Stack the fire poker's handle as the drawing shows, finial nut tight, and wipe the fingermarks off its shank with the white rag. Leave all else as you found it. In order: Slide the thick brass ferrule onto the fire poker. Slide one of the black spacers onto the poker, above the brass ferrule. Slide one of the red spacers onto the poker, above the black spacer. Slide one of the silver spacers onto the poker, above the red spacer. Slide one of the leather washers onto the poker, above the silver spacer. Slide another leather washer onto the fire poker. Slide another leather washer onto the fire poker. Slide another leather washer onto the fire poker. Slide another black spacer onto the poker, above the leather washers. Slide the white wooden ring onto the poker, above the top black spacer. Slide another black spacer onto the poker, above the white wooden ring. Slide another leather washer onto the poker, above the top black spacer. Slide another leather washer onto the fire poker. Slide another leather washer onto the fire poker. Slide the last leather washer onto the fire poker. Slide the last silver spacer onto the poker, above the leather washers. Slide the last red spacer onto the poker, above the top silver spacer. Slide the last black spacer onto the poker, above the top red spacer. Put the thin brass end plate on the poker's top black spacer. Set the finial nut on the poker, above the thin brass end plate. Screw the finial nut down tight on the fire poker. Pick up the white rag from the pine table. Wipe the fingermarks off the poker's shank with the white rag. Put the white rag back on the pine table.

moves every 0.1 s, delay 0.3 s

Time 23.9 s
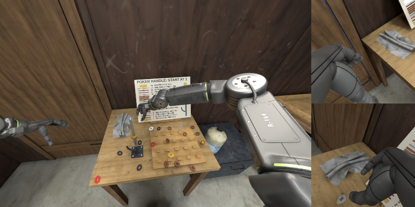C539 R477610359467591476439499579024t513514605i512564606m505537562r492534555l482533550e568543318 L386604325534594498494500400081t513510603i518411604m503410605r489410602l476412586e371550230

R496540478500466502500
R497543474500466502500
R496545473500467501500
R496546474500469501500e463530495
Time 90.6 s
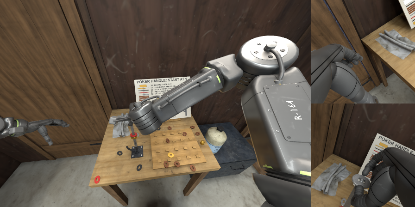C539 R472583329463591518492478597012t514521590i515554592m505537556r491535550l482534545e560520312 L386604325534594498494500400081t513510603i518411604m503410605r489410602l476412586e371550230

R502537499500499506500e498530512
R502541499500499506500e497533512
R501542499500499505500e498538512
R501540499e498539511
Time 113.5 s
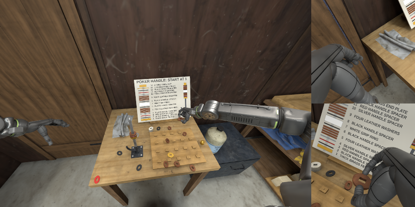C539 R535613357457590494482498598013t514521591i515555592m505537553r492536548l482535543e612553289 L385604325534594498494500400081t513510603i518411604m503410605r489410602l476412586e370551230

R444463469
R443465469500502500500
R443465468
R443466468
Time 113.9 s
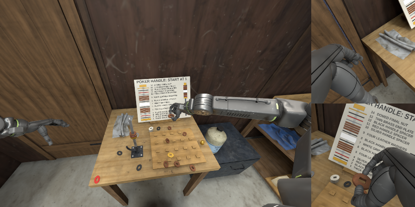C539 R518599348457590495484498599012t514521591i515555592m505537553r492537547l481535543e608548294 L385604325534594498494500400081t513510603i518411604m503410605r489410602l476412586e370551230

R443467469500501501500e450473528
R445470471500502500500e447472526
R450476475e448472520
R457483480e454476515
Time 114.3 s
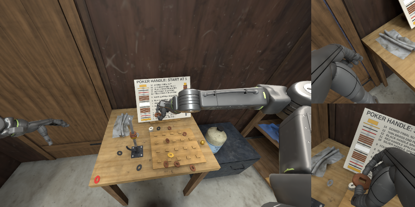C539 R500588339457590496486498599012t514521591i515555592m505537553r492537547l481535543e597540303 L385604325534594498494500400081t513510603i518411604m503410605r489410602l476412586e370551230

R468491487500500501500e465485510
R479495492e477491506
hold
Rt501503498i501495498
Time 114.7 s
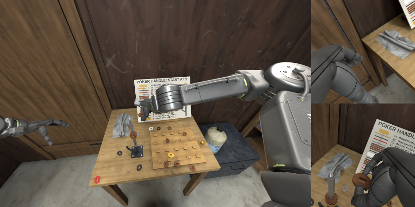C539 R483580331457590497488498599012t514521591i515555592m505537553r492537547l481535543e581532311 L385604325534594498494500400081t513510603i518411604m503410605r489410602l476412586e371551230

Rt500501499i500496499m500500501r500499501l501500501
Rm500500502r500499502l501499502
Rm500500503
Ri501496498r500499502l500499502
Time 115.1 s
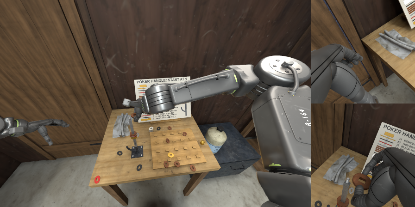C539 R477579329457590496488498599013t514521591i515555592m505537553r492537547l481535543e575529312 L386604325534594498494500400081t513510603i518411604m503410605r489410602l476412586e371551230

R501500499
hold
R502500499
hold
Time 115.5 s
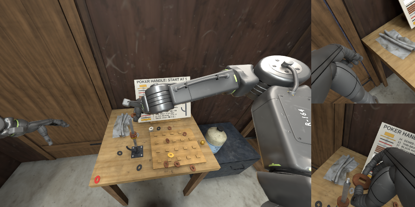C539 R477579329457590496488498599013t514521591i514555592m505537556r492535549l482534545e575529312 L385604325534594498494500400081t513510603i518411604m503410605r489410602l476412586e371551230

hold
R500500499499500500500
R498500499
R493500498498500500500
R490500497497499499500
R488500497497499499500
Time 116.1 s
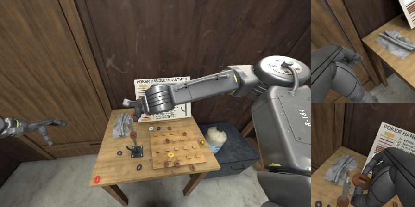C539 R477579329457590496488498599013t514521591i515555592m505537556r492535550l482534545e575529312 L385604325534594498494500400081t513510603i518411604m503410605r489410602l476412586e371551230

R488501498497499500500
R491503498498499500500
R495505498
R499508498
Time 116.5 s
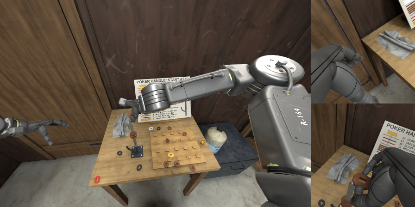C539 R474579329457590493487501599013t514521591i515555592m505537556r492535550l482534545e572529313 L385604325534594498494500400081t513510603i518411604m503410605r489410602l476412586e371551230

R501510499
R501512499
R501514499
R501519499
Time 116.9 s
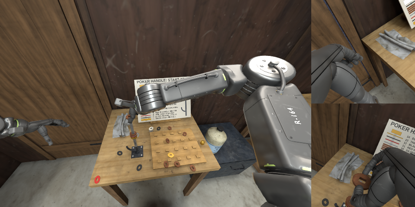C539 R472581328458590491486503599013t514521591i515555592m505537556r492535550l482534545e569530314 L386604325534594498494500400081t513510603i518411604m503410605r489410602l476412586e371551230

R501525499e497512505
R501533499e496517506
R501538499e496522507
R502542499e495525507
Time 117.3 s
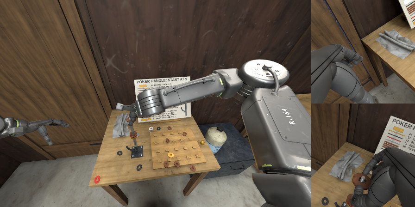C539 R472585328458590491486503599013t514521591i515555592m505537556r492535550l482534545e569533315 L385604325534594498494500400081t513510603i518411604m503410605r489410602l476412586e371551230

R502541499e494525506
R502536499
R501528499
R501518499
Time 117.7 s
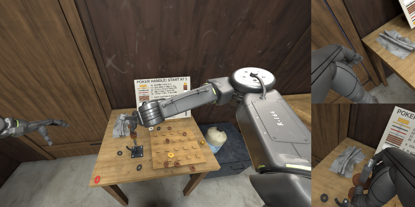C539 R472597328458590491486503599013t514521591i515555592m505537556r492535550l482534545e567539317 L385604325534594498494500400081t513510603i518411604m503410605r489410602l476412586e371551230

R501510499
hold
hold
hold
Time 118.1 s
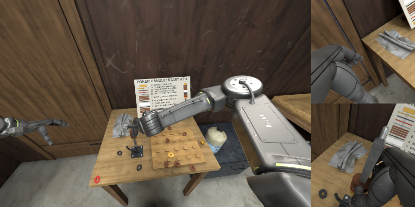C539 R472607328458590491486503599013t514521591i515555592m505537556r492535550l482534545e566545318 L385604325534594498494500400081t513510603i518411604m503410605r489410602l476412586e371551229

R502500499i500497499m500500501
Rt500501500i500499500m500500501
R503500499t500499500i500501500m500500499
R503500499t500498500i500501500m500500499
R503500499t500497500i500502500
R504499500i500502500
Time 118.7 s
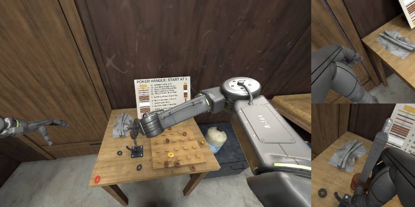C539 R472608328458590491486503599013t515521591i514556592m505537557r492535550l482534545e566546319 L385604325534594498494500400081t513510603i518411604m503410605r489410602l476412586e371551230

R508498500t499495500i499506500m500500501r500500501l500500501
R514498501t498491500i499510499m500499504r500499502
R524499503500500501500t498493500m500500504r500499504l500500502
R533502506500501502500m500500504l500500502e534501490
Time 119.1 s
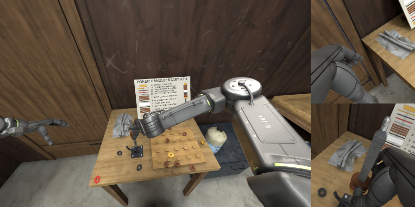C539 R473608328458590491486503599017t515518591i514558592m505537556r492535550l482534545e567546318 L386604325534594498494500400081t513510603i518411604m503410605r489410602l476412586e371551230

R543509509500501503500m500500503e545507485
R549517512500502504500r500500502l501499502e550513481 Le500497502
R554524515500502505500e554519476
R558529516500502506500l500500501e556522470 Le500498502
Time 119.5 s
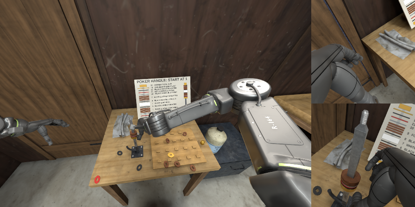C539 R479608329457590491487503599030t513510591i513567591m505537560r492534554l482534547e574546317 L386604325534594498494500400081t513510603i518411604m503410605r489410602l476412586e371551230

R560531517500503507500l500500501e555522466
R561533517500503507500e551522462
R560533517500503508500e544521462
R559533517500503507500e537517464
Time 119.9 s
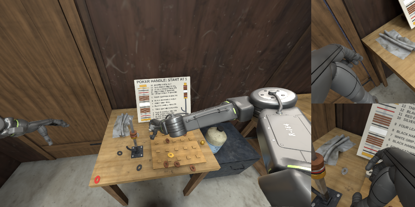C539 R494614334452587492488502599030t512510591i513568591m505537562r492534556l482533549e590552310 L385604325534594498494500400081t513510603i518411604m503410605r489410602l476412586e370551230

R555534516500503507500e530515468
R548535514500503506500
R535535510
R523533506500501503500
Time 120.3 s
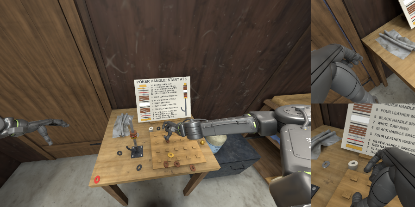C539 R513625340444583494491502600030t512510591i513568591m505537562r492534556l482533550e605558298 L385604325534594498494500400081t513510603i518411604m503410605r489410602l476412586e370551230

R511527502
R504519500
R500511499
hold
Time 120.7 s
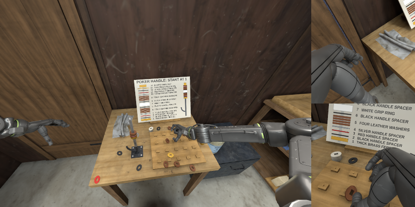C539 R525636344440580495493501600030t512510591i513568591m505537562r492534556l482533550e610564291 L385604325534594498494500400081t513510603i518411604m503410605r489410602l476412586e370551230

hold
hold
hold
hold
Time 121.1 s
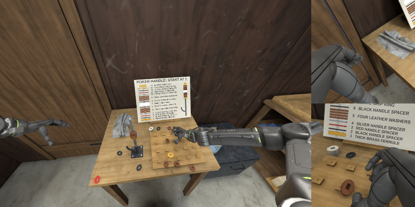C539 R526641344439579495493501600030t512510591i513568591m505537562r492534556l482533550e610567291 L385604325534594498494500400081t513510603i518411604m503410605r489410602l476412586e370551230

hold
R500499500
hold
hold
R500499499
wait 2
Ri499501502
Rt502497506i499505508
Rt502490511i499513512
Rt500484511i500516510
Rt500484507i501512505
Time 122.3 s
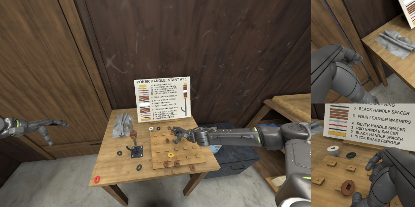C539 R526641344439579495494501600030t513510591i513569593m505537562r492534556l482533550e610567291 L385604325534594498494500400081t513510603i518411604m503410605r489410602l476412586e370551230

Rt501490502
Rt499496500i500503500
Rt499498499
hold
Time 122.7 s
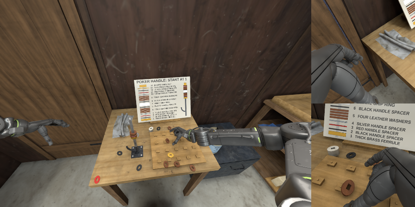C539 R526641344439579495494501600057t514492604i513587604m505537562r492534556l482533550e610567291 L385604325534594498494500400081t513510603i518411604m503410605r489410602l476412586e370551230

R500500499t499506501i500494501
R499502499501500500500t499512501i500489501
R498504499t500516501i500488500
R497506498501501500500t500513500
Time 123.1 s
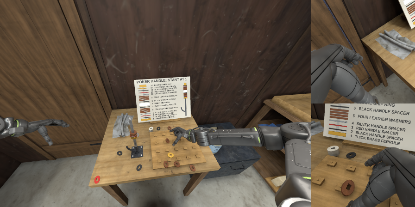C539 R526641344439579495494501600060t513490603i513587604m505537562r492534556l482533550e610567291 L385604325534594498494500400081t513510603i518411604m503410605r489410602l476412586e370551230

R496506498501501500500t500505500i500492499
R497505498t500505500i500495500
R498504499t500505500
R498503499t500510500i500494500m500500499r500500498l500500498
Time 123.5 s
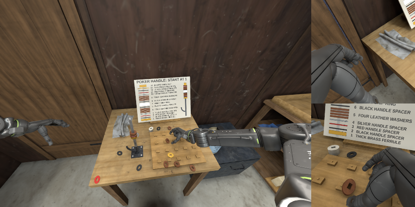C539 R525642344439579496494500600036t513506604i513573605m505537562r492534556l482533550e609568291 L385604325534594498494500400081t513510603i518411604m503410605r489410602l476412586e370551230

Rt500499500i500499500m500500501r499500500l501500500
R499502499t500499500m500500501l500500501
R499501499r500500501l500500501
R499501499
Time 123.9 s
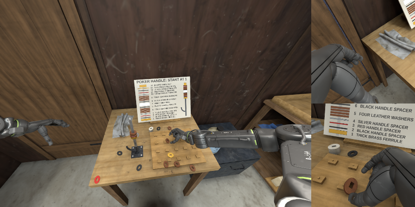C539 R524644344439579497494500600026t513513604i513566605m505537561r492534555l482533549e608570292 L385604325534594498494500400081t513510603i518411604m503410605r489410602l476412586e370551230

R498502499
R498503499
R497505499
R495507499
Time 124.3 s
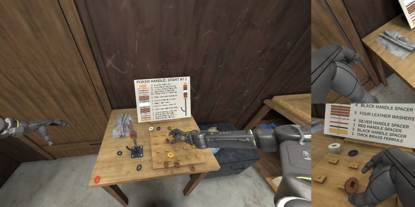C539 R523644344439579497494500600029t513511604i513568605m505537563r492534556l482533550e608571292 L385604325534594498494500400081t513510603i518411604m503410605r489410602l476412586e370551230

R493508499
R493509499
R494508499
R496506499
